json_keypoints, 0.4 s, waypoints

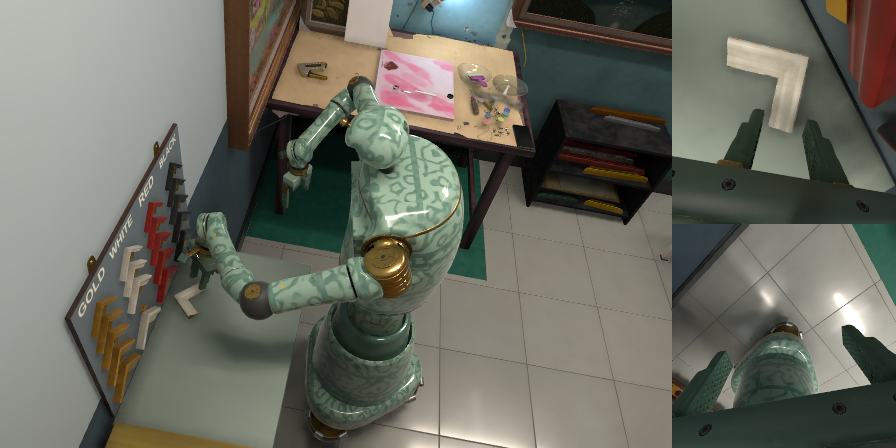R 300 -377 -8, 0 1 -100, -56 -83 -1, 110. L 566 65 53, 21 17 -96, 63 -78 0, 40. Base. Camera 322 1000 1389, -9 -67 -74, -99 0 12
{"right": {"points": [300.3, -378.2, 112.2, 336.6, -323.6, -7.5, 263.9, -431.4, -8.1]}, "left": {"points": [540.7, 44.3, 169.0, 584.7, 41.2, 53.4, 547.1, 88.0, 53.5]}, "base": [0.0, 0.0, 0.000]}

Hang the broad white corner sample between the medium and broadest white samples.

{"right": {"points": [300.4, -378.1, 112.1, 336.6, -323.5, -7.6, 264.0, -431.3, -8.2]}, "left": {"points": [543.9, 47.5, 132.2, 587.8, 44.0, 16.6, 549.6, 90.4, 16.3]}}
